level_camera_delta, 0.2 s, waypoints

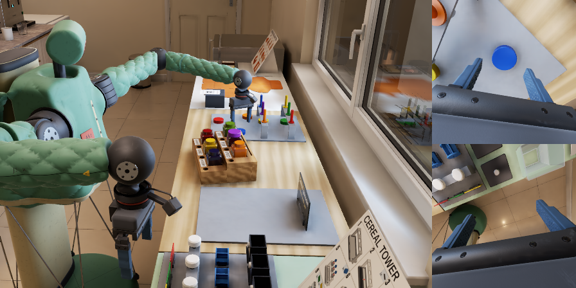R -148 568 686, 0 100 0, -17 0 -99, 110. L 134 787 1928, 0 100 0, -91 0 -42, 76. Base. Camera 860, 1 43 90, 100 -2 0

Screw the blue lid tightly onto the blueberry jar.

R500500500 L500514501500500500500 B500500500
